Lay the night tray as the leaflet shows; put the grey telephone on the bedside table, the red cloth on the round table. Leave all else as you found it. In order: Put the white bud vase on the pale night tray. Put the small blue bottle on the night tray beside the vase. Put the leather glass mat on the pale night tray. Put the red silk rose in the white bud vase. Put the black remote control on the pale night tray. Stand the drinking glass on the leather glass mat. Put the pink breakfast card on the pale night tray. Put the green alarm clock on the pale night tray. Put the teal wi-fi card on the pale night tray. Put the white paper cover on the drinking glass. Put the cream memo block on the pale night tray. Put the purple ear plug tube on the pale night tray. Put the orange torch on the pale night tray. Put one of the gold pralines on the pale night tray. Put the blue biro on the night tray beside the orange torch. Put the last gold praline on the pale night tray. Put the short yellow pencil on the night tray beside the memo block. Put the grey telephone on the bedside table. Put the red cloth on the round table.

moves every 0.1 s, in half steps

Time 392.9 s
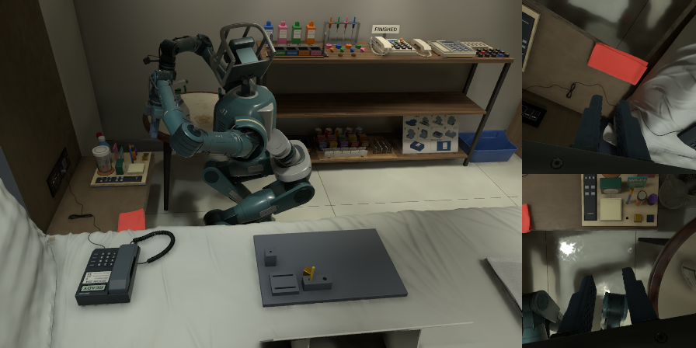C536 R394685646476597491465500593030e430649721 L406685561477597488545500411016e451652503

B495502574
B495503574
B495503570
B495502564
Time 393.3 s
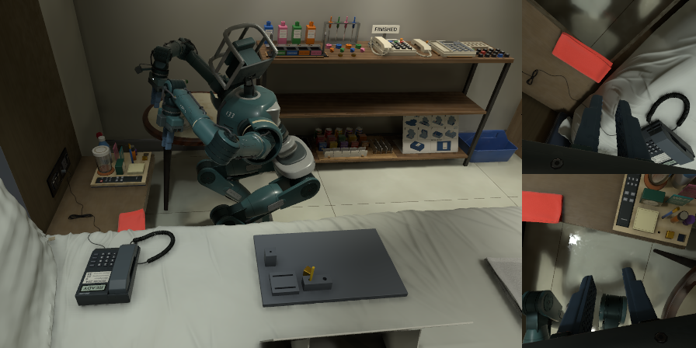C536 R393685622478597486445500584030e411649703 L422685542480597484563500422016e479652495

B496502555
B497502544
B498501530
B499500515
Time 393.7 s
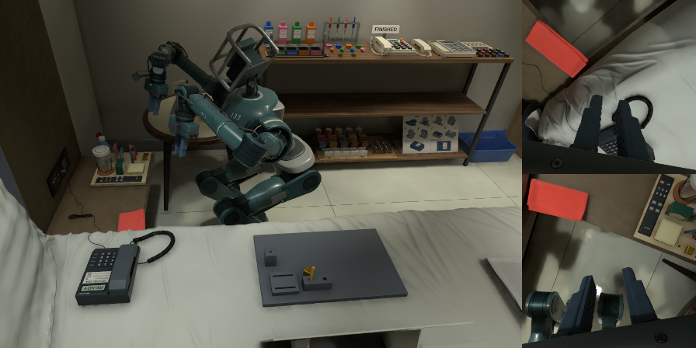C536 R395685608480597483434500575030e402649690 L435685532482597481573500432016e497652493

B500500508
B500501515
B499502530
B498503545
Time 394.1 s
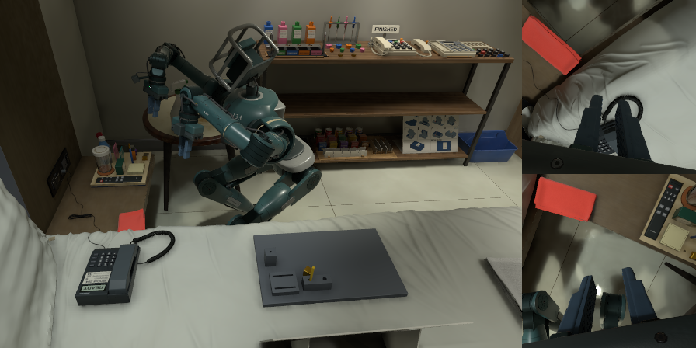C536 R396685602481597482430500572030e398649685 L439685529483597480576500435016e504652493

B497504557
B497505566
B497505572
B497505575
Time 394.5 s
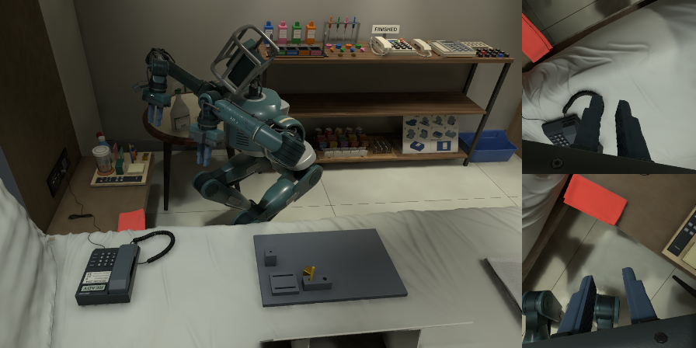C536 R402685582485597479418500558030e390649664 L459685518487597477587500451016e529652495

B496504574
B496504569
B497504562
B498504551
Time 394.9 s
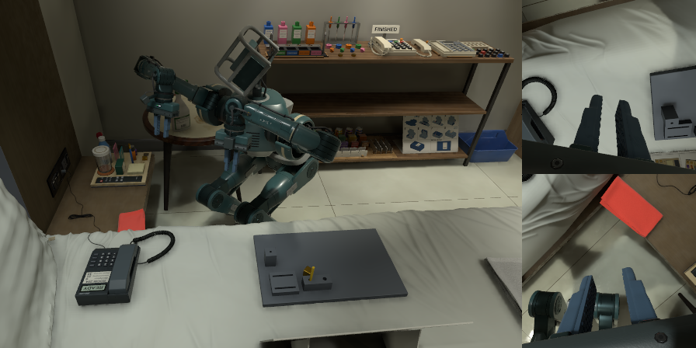C536 R413685564489597476409500541030e385649639 L480685511492597475595500468016e556652503

B499503539
B499501525
B500500511
B500501509
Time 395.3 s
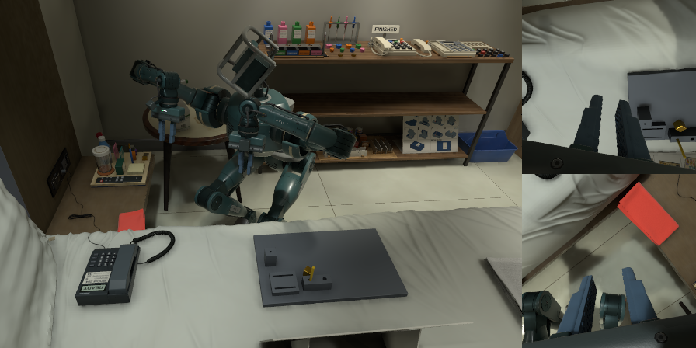C536 R420685554492597475405500532030e384649628 L492685509494597475598500478016e566652507

B500502519
B500503535
B500504549
B500505561
